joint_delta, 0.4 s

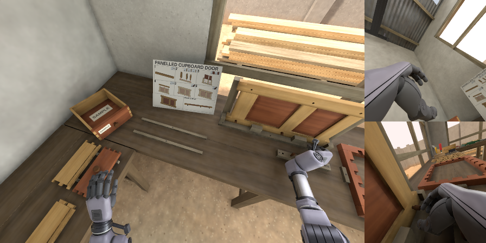R joints 20 33 47 -33 -43 150, 535 -729 42, 72 -33 -61, -42 -91 0, 23, tips 15 27 124, 22 64 125, 5 66 125, -11 40 65, -27 37 59. L joints -32 -3 116 -4 33 2, 395 260 171, 98 0 -18, -18 0 -98, 62, tips 15 -8 124, 24 -85 125, 5 -86 125, -14 -86 122, -36 -86 109. Torso joints 428. Base. Head -3 54. Camera 232 -3 751, 59 -3 -81, -5 -100 0

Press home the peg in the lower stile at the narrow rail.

R551493433468535508502t500500500i501505501m500500500r500500500l499500500 L500500500500500500499t500500500i500500500m500500500r500500500l500500500 E499500
